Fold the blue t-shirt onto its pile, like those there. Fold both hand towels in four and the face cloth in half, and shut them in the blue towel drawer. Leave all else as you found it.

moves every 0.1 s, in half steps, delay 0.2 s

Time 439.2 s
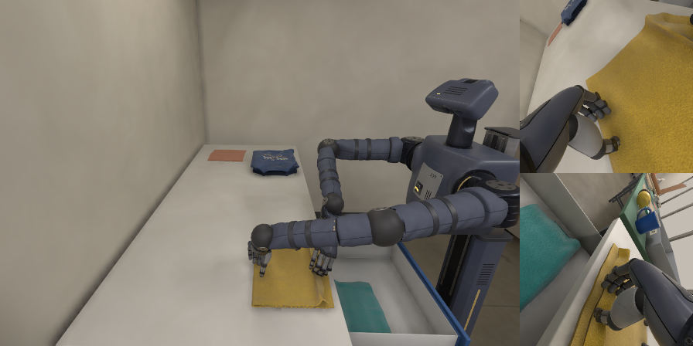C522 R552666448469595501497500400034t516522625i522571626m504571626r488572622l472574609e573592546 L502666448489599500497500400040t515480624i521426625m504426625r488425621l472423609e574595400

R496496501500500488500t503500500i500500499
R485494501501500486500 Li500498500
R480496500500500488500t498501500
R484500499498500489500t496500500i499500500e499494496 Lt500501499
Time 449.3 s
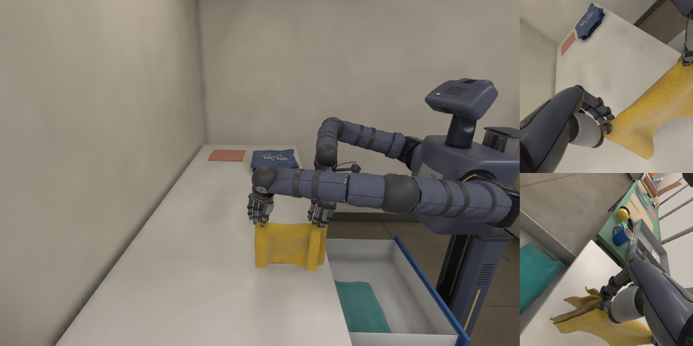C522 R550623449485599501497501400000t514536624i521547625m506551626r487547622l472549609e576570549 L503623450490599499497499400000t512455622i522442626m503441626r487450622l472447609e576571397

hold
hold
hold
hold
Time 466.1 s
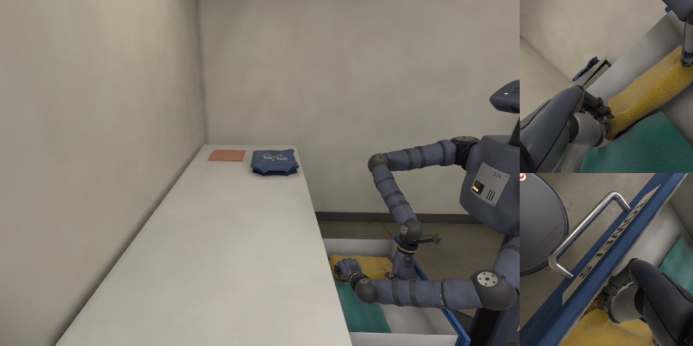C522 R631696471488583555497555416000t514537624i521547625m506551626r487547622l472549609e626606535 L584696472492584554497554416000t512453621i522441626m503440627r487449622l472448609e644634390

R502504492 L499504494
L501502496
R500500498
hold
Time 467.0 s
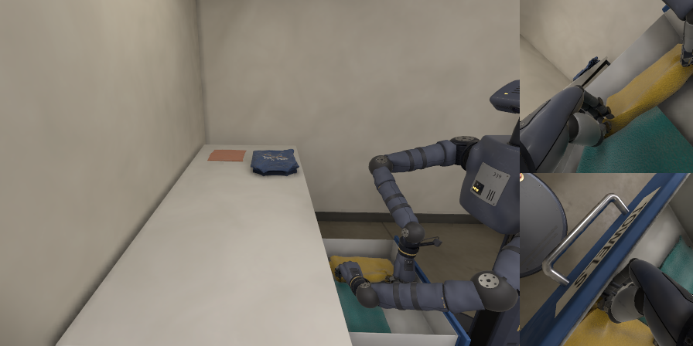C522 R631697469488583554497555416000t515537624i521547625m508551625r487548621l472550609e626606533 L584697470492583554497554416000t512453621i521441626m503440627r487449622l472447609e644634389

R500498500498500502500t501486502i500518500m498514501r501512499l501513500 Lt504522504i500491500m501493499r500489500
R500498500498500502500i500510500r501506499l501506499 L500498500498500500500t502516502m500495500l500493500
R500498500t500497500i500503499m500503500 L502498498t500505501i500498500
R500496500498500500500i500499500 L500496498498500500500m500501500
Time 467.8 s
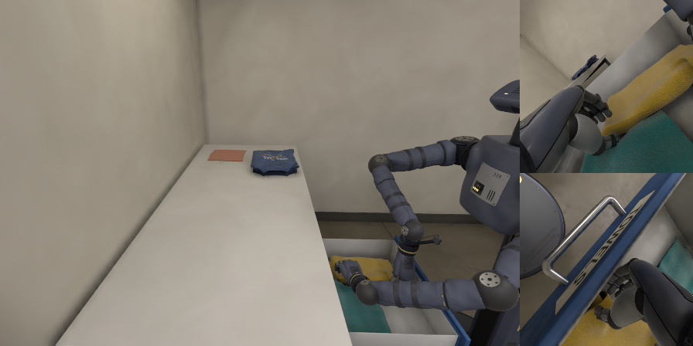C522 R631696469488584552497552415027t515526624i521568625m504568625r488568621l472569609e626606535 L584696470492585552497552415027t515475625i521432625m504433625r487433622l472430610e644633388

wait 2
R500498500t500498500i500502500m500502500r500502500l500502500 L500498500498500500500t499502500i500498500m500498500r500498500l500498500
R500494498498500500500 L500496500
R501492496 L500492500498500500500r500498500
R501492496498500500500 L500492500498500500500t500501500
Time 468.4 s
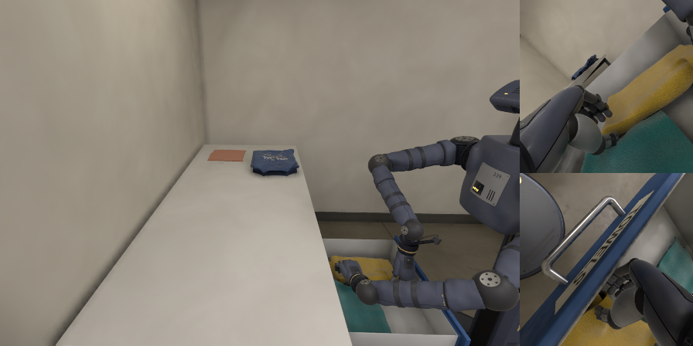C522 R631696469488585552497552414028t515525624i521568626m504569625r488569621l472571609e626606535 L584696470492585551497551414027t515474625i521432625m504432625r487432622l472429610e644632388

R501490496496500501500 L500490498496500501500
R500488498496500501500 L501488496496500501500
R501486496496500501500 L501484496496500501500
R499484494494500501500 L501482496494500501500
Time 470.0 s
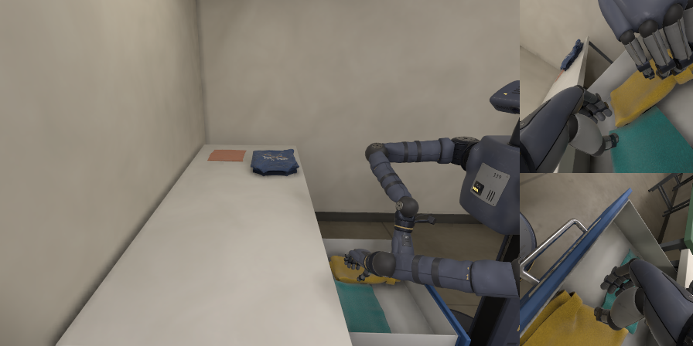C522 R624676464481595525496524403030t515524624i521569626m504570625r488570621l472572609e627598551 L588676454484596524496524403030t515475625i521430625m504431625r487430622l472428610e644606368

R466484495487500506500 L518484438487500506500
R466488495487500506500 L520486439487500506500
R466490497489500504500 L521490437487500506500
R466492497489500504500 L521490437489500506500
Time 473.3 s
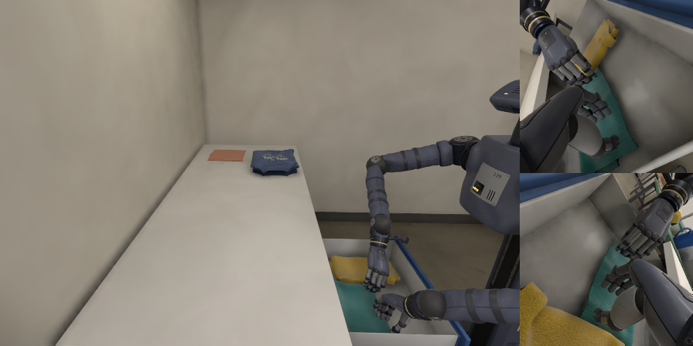C522 R603694459472596501496500400036t515521624i521572626m504573626r488573622l472574609e631614553 L602694416472596501496500400036t515478625i521428626m504428625r487427622l472425610e662602351

R498512502 L499510516
R498516502 L498514518
R498516502 L498516518
R500514500 L500514510500498500500
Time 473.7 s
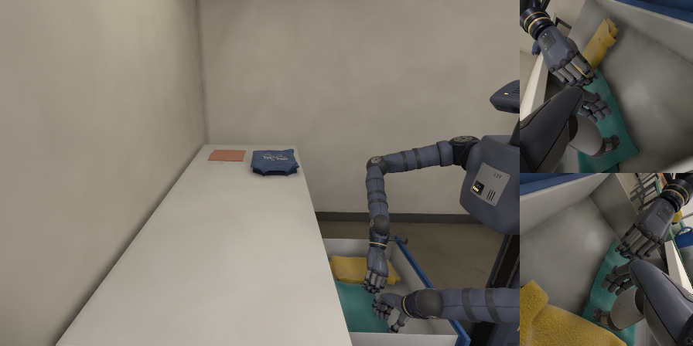C522 R603696459472596501496500400036t515521624i521572626m504573626r488573622l472574609e632615552 L601696419472596501496500400036t515478625i521428626m504428625r487427622l472425610e660603352

R500512500 L501512504
R500510500 L500510500
R500506500 L500506500
L498502500
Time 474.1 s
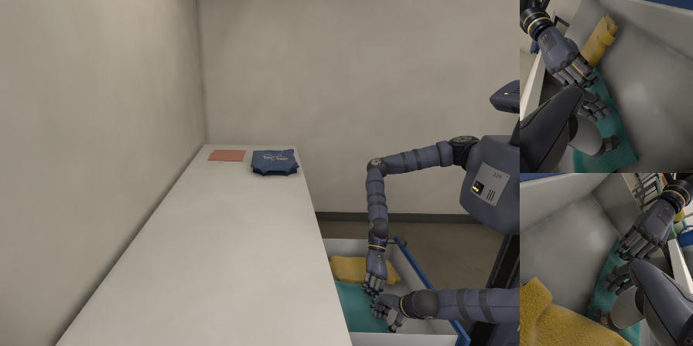C522 R603699459472596501496500400036t515521624i521572626m504573626r488573622l472574609e632616552 L601699420472596501497500400036t515478625i521428626m504428625r487427622l472425610e658605353

hold
L500500500
hold
R500502500
R500504500 L500502500
R500508500 L498506500
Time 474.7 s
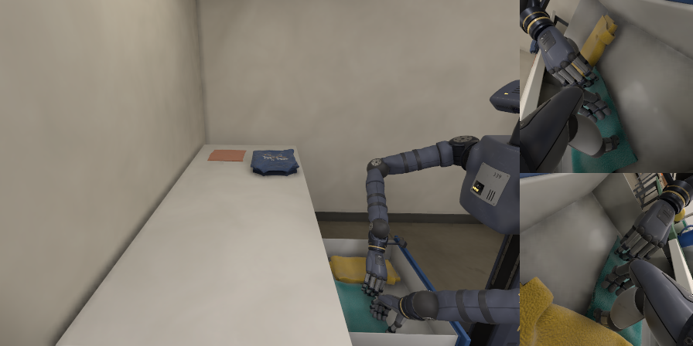C522 R603699459472596501496500400036t515521624i521572626m504573626r488573622l472574609e632616551 L601699420472596501497500400036t515478625i521428625m504428625r487427622l472425610e658605354

R498510502 L498508500
R498510502 L500508500
R498508502 L498508500
R498508502
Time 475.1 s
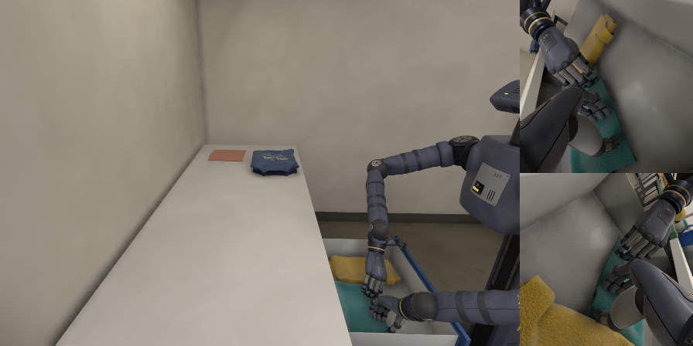C522 R602700459472596501496500400036t515521624i521572625m504573625r488573622l472574609e632617551 L601700420472596501497500400036t515478625i521428625m504428625r487427622l472425610e658606354

hold
Ri500501500 L498506500
R498508502 Lm500499500
Rt501500500 L498506500t501501500
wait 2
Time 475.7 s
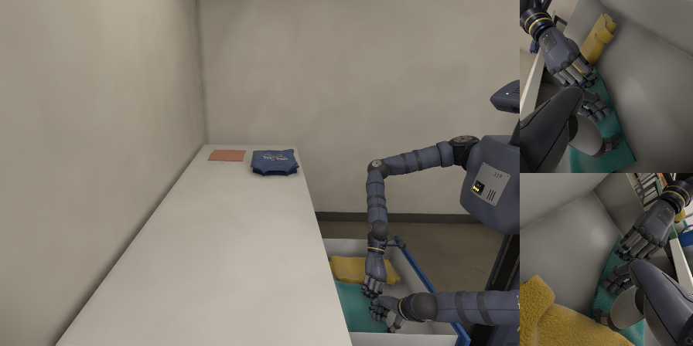C522 R602701459472596500496499400036t515521624i521572625m504572625r488573622l472574609e632617551 L600700420472596501497500400036t515479624i521428625m504428625r487427622l472425610e658606354

Li501499500
Ri500502501
Rt500504501i500498501m500496500r500496500l500496500 Lt500496500i500503500m500504500r500505500l500503500
R498508502t500505500i500496500m500495500r500495500l500495500 L500508500t500495500i500504500r500506500l500504500
R498510500502500500500t500505500i500495500m500495500r500495500l500495500 L500508502t500495500m500505500r500506500
R498510500t500506500i500494500m500495500r500495500l500495500 L500508502t500495500i500504500m500505500r500506500l500505500
R498508500m500495500r500495500l500495500 L500508502t500495500i500504500m500505500r500506500l500505500
R498508500t500505500i500494500m500495500r500495500l501495500 L500508502t500495500i500504500m500505500r500506500l500505500
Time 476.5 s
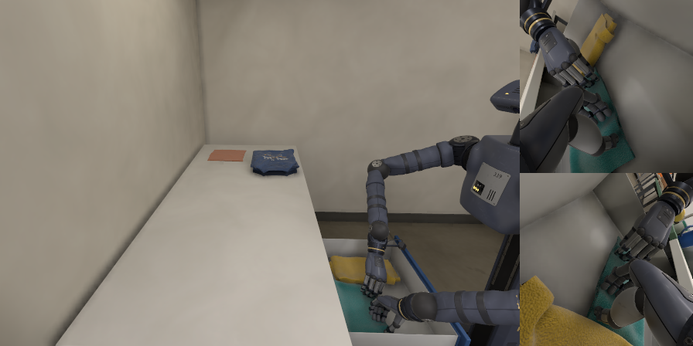C522 R602701458472596500497499400026t515526625i521568626m504567625r488567622l472569609e632618550 L600700421472596501497500400028t515475625i521431625m504433625r487434622l472430610e658607354

R498510500t500506500i501494500m500494500r500495500l501494500 L499508504t501494500i500504500m500505500r500506500l500506500
R498510500t500506500i501493500m500494500r500495500l500495500 Lt501494500i500504500m500505500r500506500l500506500
R498510500t501506499i500493499m500494499r500495500l500495500 L500510502t501493500i500504500m500505500r500506500l500506500
R498510500502500498500t501507499i500494499m500493499r500495500l500495500 L500510502t501493499i500505500m500506500r500506499l500506500
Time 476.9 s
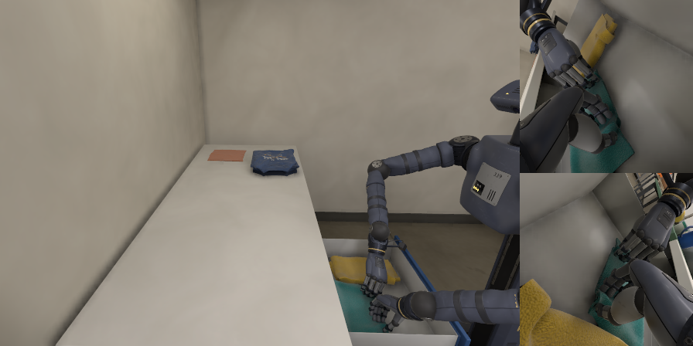C522 R602700457472596500497499400017t514531625i521563626m504562626r488561622l473562609e632618550 L600700422472596501497500400020t514471625i521435625m504437626r487441622l472436610e657607355

Rt501507499i500498499m500494499r500495500l500495500 L500510502t501492499i500505500m500506500r500506499l500506500
R498510502m500494500r500495500l500495500 L500510502t501492499i500505500m500506499r500506500l500506500
R498512500t501502499m500493499r500495500l500495500 L500510502i500506499m500506499r500505500l500506500
Rt502511497i500494499m501496498r500498500l500498500 Lt501497499i500506499m500506499l500506500
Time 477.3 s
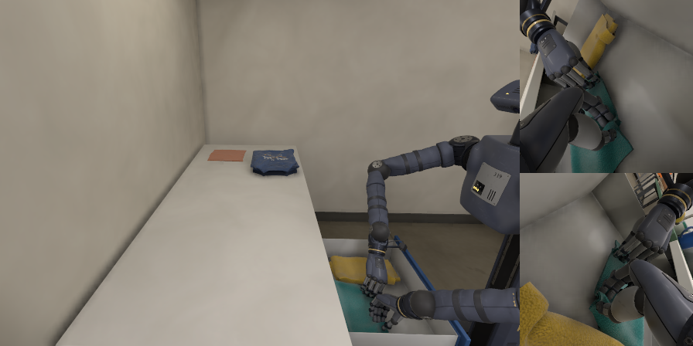C522 R602701456472596500497499400010t514534625i521560625m504557626r488554622l472555609e632618549 L600700423472596501497500400010t514466625i521439626m504444626r487449622l472445610e657606355

R497510504t504529488i499486495m501493495r500499500 Li501506500m500506500
Rt506544477i499479491m501489494 Li501500500m500506499
Rt507544474i499477489m501487493 Lt501495499i500502499m500502499r500499500l500500499
Lt502478493i499510496m501506496
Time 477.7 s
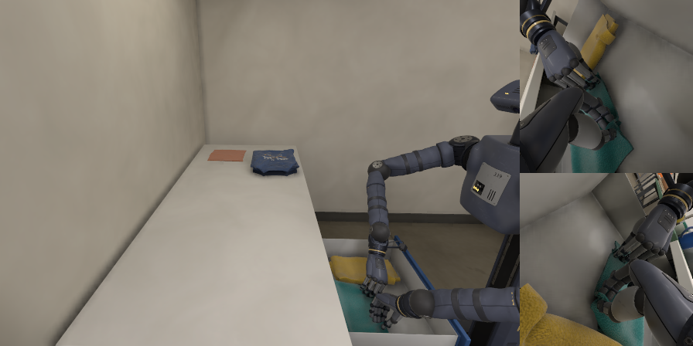C522 R602701456472596500497499400004t514538624i520558625m504556625r487552622l472553609e632618548 L600700424471596501497500400007t514467625i521442626m504448627r487453621l472450610e656606356

R497510504r500499500 Lt505463483i499519492m501510494
Rt507541475i499476489m500486493l500499500 Lt507455473i499525488m501514492
Rr500498500
Lt506460475
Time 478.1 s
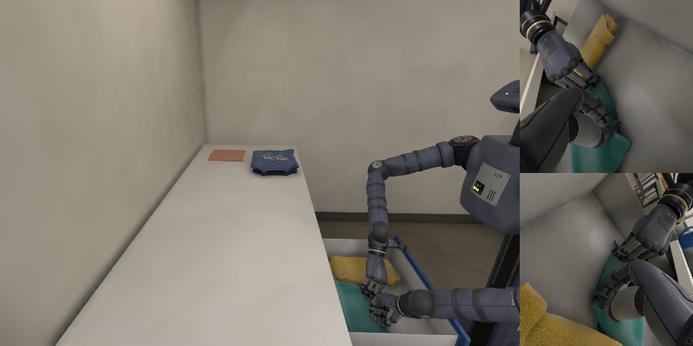C522 R602701456472596500497499400003t514539624i521558625m505556625r487552622l472553609e632618548 L600700423471596501497500400000t515459623i521444625m505447626r487451622l472450609e656606356

hold
Rr500499499
R497508504 L501506496
R497504504 L501504496498500498500
R497496504 L501498496499502496500
R497490504502502498500 L501490496
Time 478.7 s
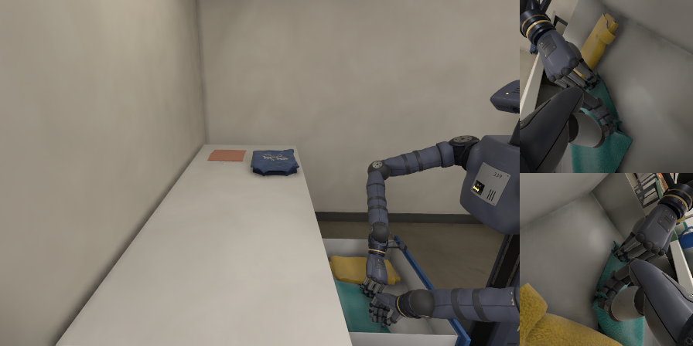C522 R602701456472596500497499400003t514539624i520558625m503556625r487551622l472552609e632618548 L600700423472596501497500400000t517458623i521445625m508447626r487451622l472450609e656606356

R495482503503502496500 L499482496499500496500
R495474503t507541475 L498476498499500496500i498522489
R496468501501500494500 L498470500499500494500
R496466501502500492500 L496466499499500494500
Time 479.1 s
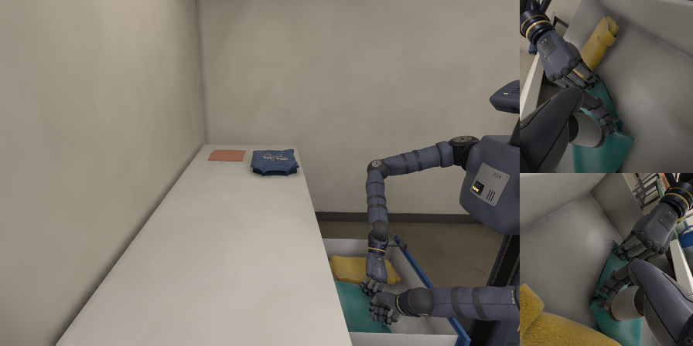C522 R601698456474596501496500400003t514540624i520558625m503556625r487551622l472552609e631615549 L600697423474597501496500400000t517458623i521445625m508447626r487451622l472450609e656604355

R492462500502500492500 L492464500500500492500
R494462501500500492500 L492462500500500492500
R494464501500500492500 L492464500500500492500
R494470501500500492500 L494470501500500492500
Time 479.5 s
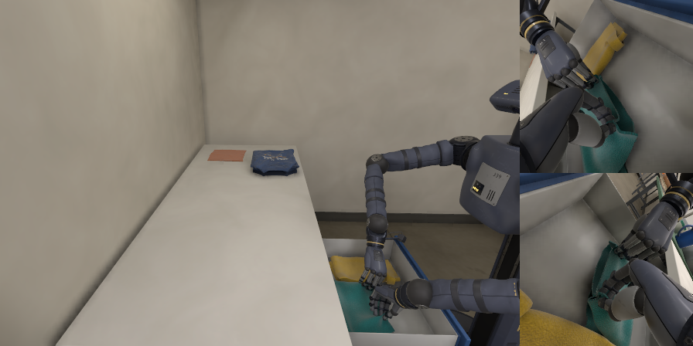C522 R600690456478598502497501400003t514540624i520558625m503556626r487551622l472552609e629608549 L599690423479598501496500400000t518458623i522445625m509447626r487451622l472450609e655600355

R496482501 L496484499
L498496500
hold
hold
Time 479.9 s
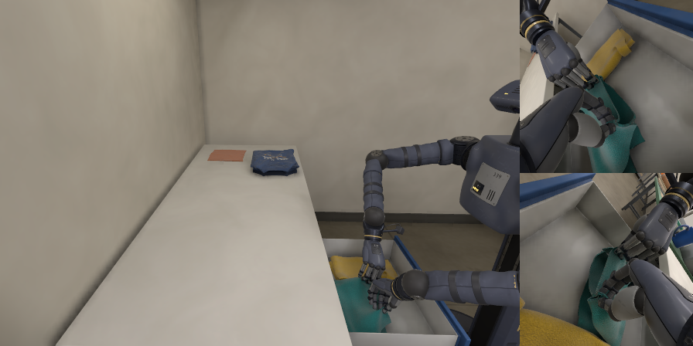C522 R599685456483599501497501400003t514540624i520558625m503556626r487551622l472552609e628606549 L598685423484599500496500400000t518458623i522445625m509447626r487451622l472450609e655598355

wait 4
R500500500
hold
hold
R498496500 L498496500
R496492499 L496490499
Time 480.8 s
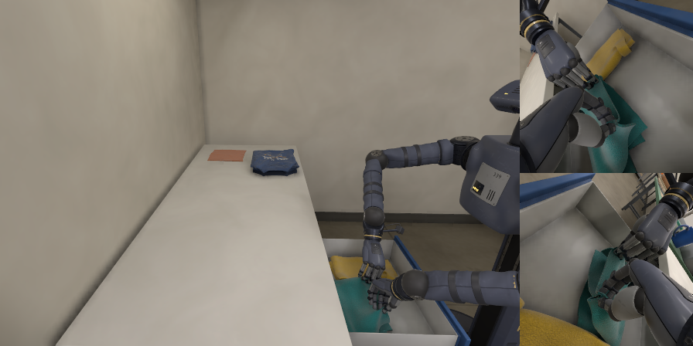C522 R599685456483599501497501400003t514540624i520558625m503556626r487551622l472552609e628606549 L598685423484599500496500400000t517458623i522445625m509447626r487451622l472450609e654598355

R494486499 L494486499
R494484499500502498500 L494484499
R494482499 L494482499
R494480499 L494480499500500498500
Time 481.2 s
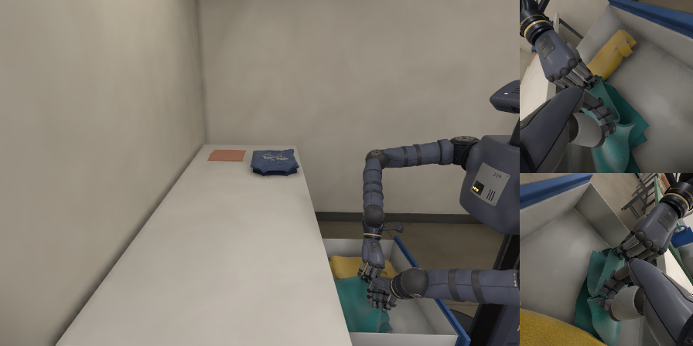C522 R598682456483599501496501400003t514540624i520558625m503556626r487551622l472552609e628605549 L597683423484599500496500400000t517458623i522445625m509447626r487451622l472450609e654597355

R494478501498500498500e496484499 L494476501
R494474501 L492474500
R492470498 L492470498
R494468499 L494468499498500498500
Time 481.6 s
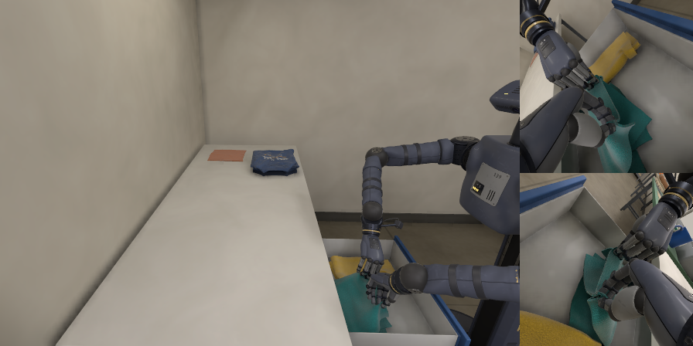C522 R597678456485599501496500400003t514540624i520558625m503556626r487551622l472552609e628602549 L596678423484599501496500400000t517458623i522445625m509447626r487451622l472450609e654595355

R494466499500500498500 L494466501
R494464501 L496464501
R494460501500500498500 L494458499500500498500
R496454499500500498500 L496456499
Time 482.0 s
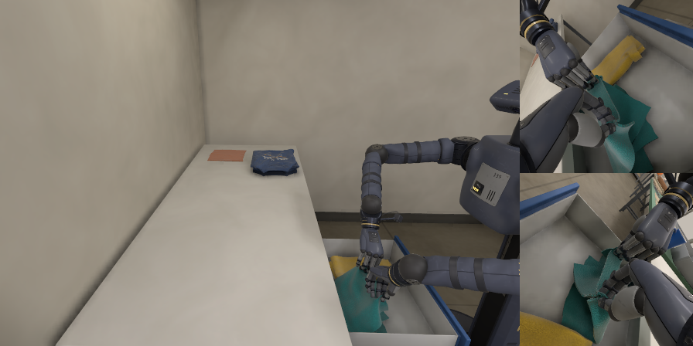C522 R595671455486599501496500400003t514540624i520558625m503556626r487551622l472552609e627598550 L594670423485599500496500400000t517458623i522445625m509447626r487451622l472450609e655592354

R498450500 L496450501500500498500
R498444502499500496500e499468506 L498444502
R496438501 L498438500499500496500
R498434500 L498434500e502466500
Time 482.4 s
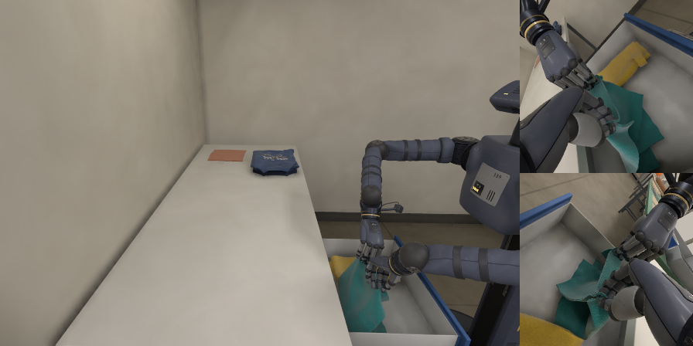C522 R595660455487599500496500400002t514540624i520558625m503556626r487551622l472552609e627593551 L594660423487599500496500400000t517458623i522445625m509447626r487451622l472450609e656588353

R498430500500500498500 L496430501
R498428502501502496500 L498428502500500498500
R496426501 L498426500
R496424499 L496424499
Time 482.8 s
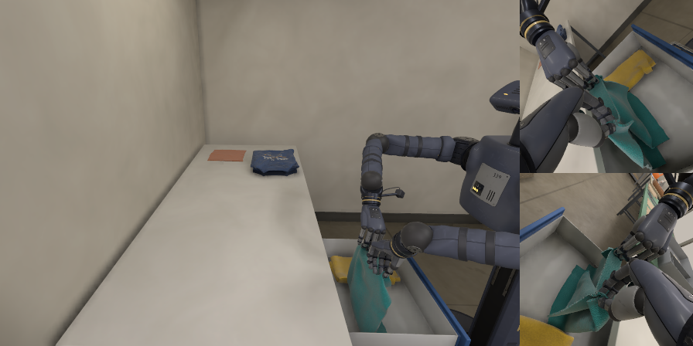C522 R594647455489599500496500400002t514540624i520558625m503556626r487551621l472552609e627588552 L593647423488599500496500400000t518458623i522445625m509447626r487451622l472450609e656582353

R498420502e504458501 L498420502
R497418504502500502500e506452501 L497418505
R499438506 L499438506500500502500
R500470502 L500472502
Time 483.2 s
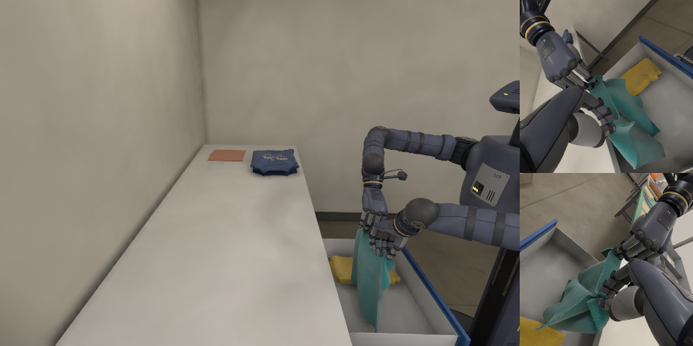C522 R593628456489599501495500400002t514540624i520558625m503556626r487551621l472552609e628577552 L592628423489599500496500400000t518458623i522445625m509447626r487451622l472450609e657575354

R500494500500500500500 L500496500
hold
hold
hold
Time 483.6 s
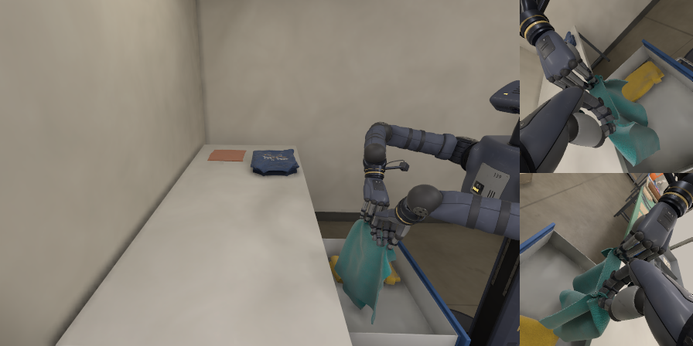C522 R593624456488599501496500400002t514540624i520558625m503556626r487551621l472552609e628576553 L592624423488599500496500400000t518458623i522445625m509447626r487451622l472450609e658574354

hold
hold
hold
L502500500
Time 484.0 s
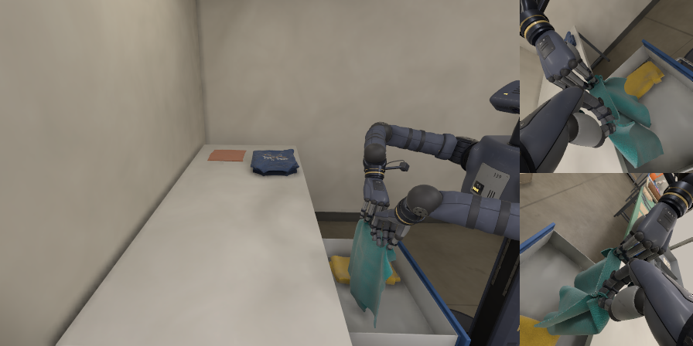C522 R593624456488599501496500400002t514540624i520558625m503556626r487551621l472552609e628576553 L592624423488599500496500400000t518458623i522445625m509447626r487451622l472450609e658574354

R500496502 L502496502
R499468504500500502500 L499466504500500502500
R496432507499500504500 L496432507499500504500
R496414511501500506500 L496414511501498506500
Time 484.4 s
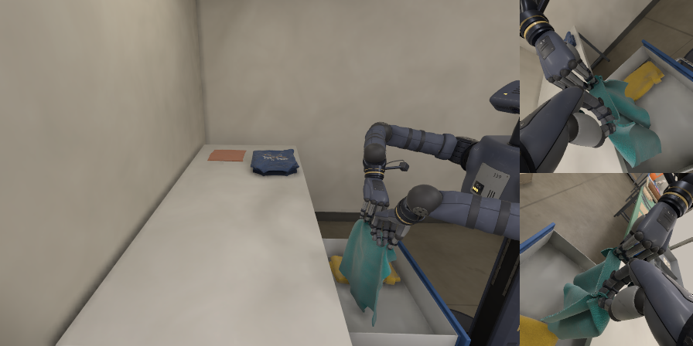C522 R593622456488599501496500400002t514540624i520558625m503556626r487551621l472552609e629575553 L592622424488599500496500400000t518458623i522445625m509447626r487451622l472450609e658573354

R495414513501500506500e511456504 L497414514501500506500
R493418515501500506500e513456505 L493420515501500506500
R489422516500500508500e512462502 L489422516501500506500
R484424519500500508500e512468502 L484424519498500508500
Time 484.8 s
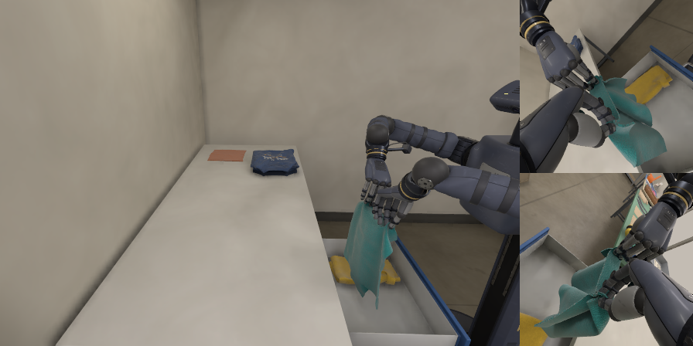C522 R592606458484599501496500400002t514540624i520558625m503556626r487551621l472552609e630568554 L591606426484599501496500400000t517458623i522445625m509447626r487451622l472450609e658568355

R479422524500500508500e512468502 L478422526500500508500
R474424529500500508500e510472500 L473424531500500508500
R467428532502500509500e512474500 L469428533500500510500
R465438532502500511500 L465438532500500510500
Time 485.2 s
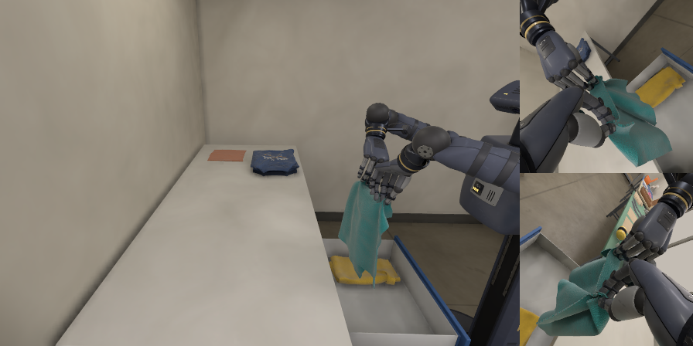C522 R588589463478598501496500400002t514540623i520558625m503556626r487550621l472552609e633561554 L587589431478598501496500400000t517458623i522445625m509447626r487451622l472450609e655561360

R463448531500500510500 L463448531500500510500
R464464529500500508500 L464464529500500510500
R464476527500500508500 L464476527500500508500
R464486526502500509500 L462486525500500508500
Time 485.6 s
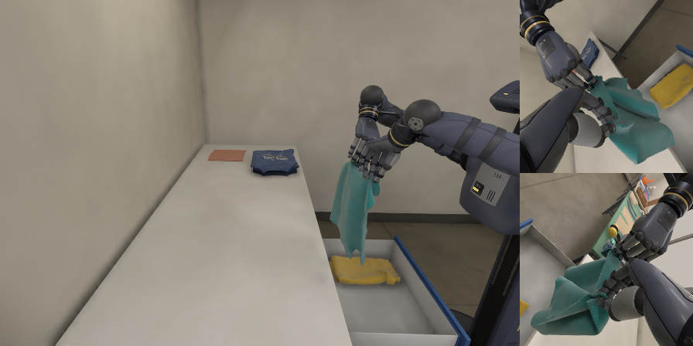C522 R579576471471596501496500400002t514540623i520558625m503556626r487550621l472552609e635556554 L578576438471596501496500400000t518458623i522445625m509447626r487451622l472450609e649554371

R462492525500502508500 L463492523500500508500
R463494521501502506500 L463494521500500508500
R463494521501500506500 L463496521501500506500
R464494519501500506500 L463496521501500506500
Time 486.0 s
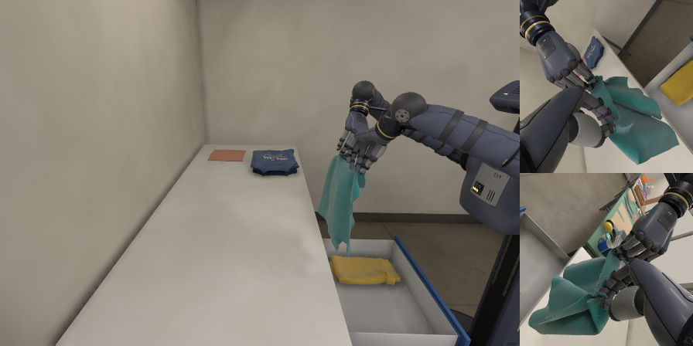C522 R571574476466594502495500400002t514540623i520558625m503556626r487550621l472552609e634557554 L570574443466594501496500400000t518458623i522445625m509447626r487451622l472450609e644553378

R463496521501500506500e498498491 L462496519499500506500
R464496519501500506500e498498489 L464496517499500506500
R464496517501500506500e496500487 L464498517501500506500
R466498516501500506500 L466498516501498506500
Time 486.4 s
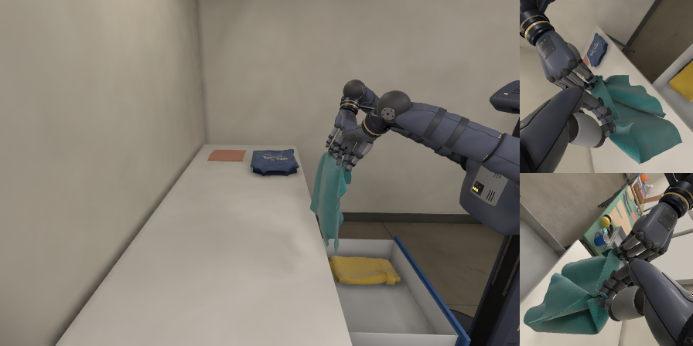C522 R562573480462592502496500400002t514540623i520558625m503556626r487550621l472552609e633557551 L561573448462593501496500400000t517458623i522445625m509447626r487451622l472450609e640553386

R467498514 L467498514
R469498512499500504500 L469498512499500504500
R473500511499500504500 L471498513
R482500509 L482498507499500504500
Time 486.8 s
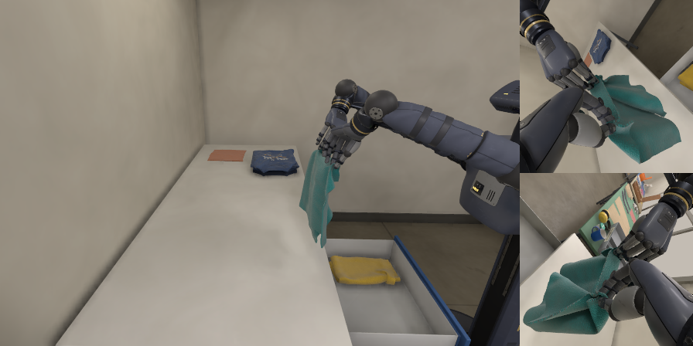C522 R555573483459591502496500400002t514540623i520558625m503556626r487550621l472552609e632558548 L554573451459591501496500400000t517458623i522445625m509447626r487451622l472450609e636554394

L495500503
hold
Rm502485493
hold
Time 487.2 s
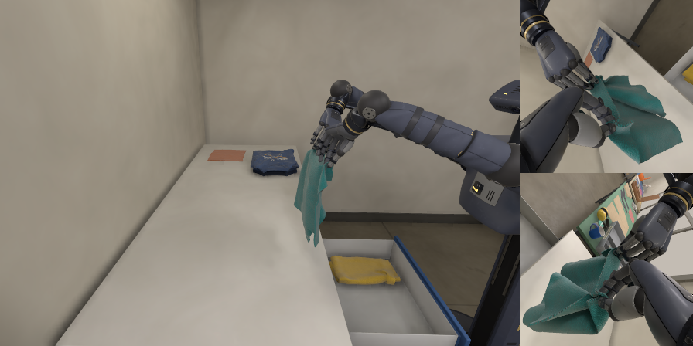C522 R553573484458591501496500400002t514540623i520558625m503556626r487550621l472552609e632559546 L552573452458591501496499400000t517458623i522445625m509447626r487451622l472450609e635554397

hold
hold
R500498502 L500498500
hold
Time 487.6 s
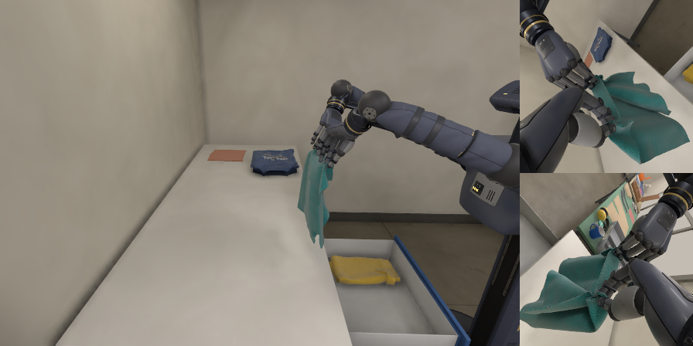C522 R553573484458591502496500400002t515540624i521558625m507557627r487550621l472552609e632559546 L552573452458591501496499400000t517458623i522445625m509447626r487451622l472450609e635554397

hold
hold
hold
hold
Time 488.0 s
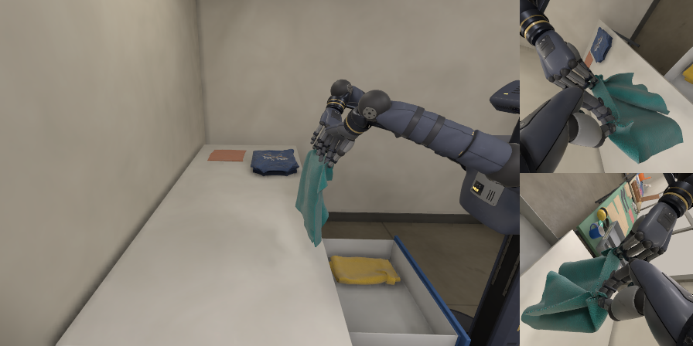C522 R553573485458591502496500400002t515540624i521558625m507557627r487550621l472552609e632559546 L552572452458591501497499400000t517458623i522445625m509447626r487451622l472450609e635554397

hold
hold
hold
hold
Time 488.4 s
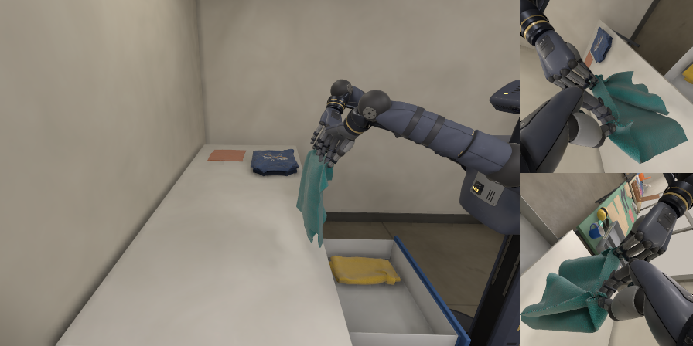C522 R553573485458591502496500400002t515540624i521558625m507557627r487550621l472552609e632559546 L552572452458591501496499400000t517458623i522445625m509447626r487451622l472450609e635554397

hold
hold
hold
hold
